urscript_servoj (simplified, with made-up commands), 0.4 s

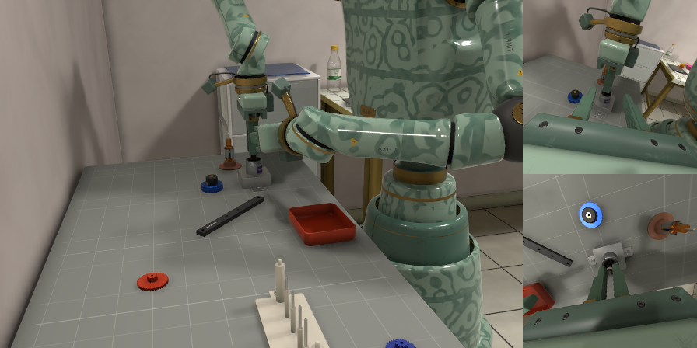R joints 109 7 -125 100 -103 65 -97, 423 -19 82, -1 0 -100, -20 -98 0, 12. L joints 30 43 -40 103 134 -64 -60, 423 79 131, -1 -97 -26, -100 1 0, 48. Torso joints 288. Base. Camera 778 968 399, -33 -88 -34, -93 36 -3
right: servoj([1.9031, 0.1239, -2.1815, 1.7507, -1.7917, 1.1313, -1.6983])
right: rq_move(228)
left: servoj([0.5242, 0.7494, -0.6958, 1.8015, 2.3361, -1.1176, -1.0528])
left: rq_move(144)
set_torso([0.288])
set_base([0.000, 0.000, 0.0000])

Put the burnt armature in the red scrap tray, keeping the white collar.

right: servoj([1.9518, 0.1386, -2.1559, 1.7786, -1.7598, 1.1634, -1.7185])
right: rq_move(254)
left: servoj([0.5375, 0.6959, -0.7289, 1.7935, 2.2685, -1.0826, -1.0333])
set_base([0.000, 0.000, 0.0001])
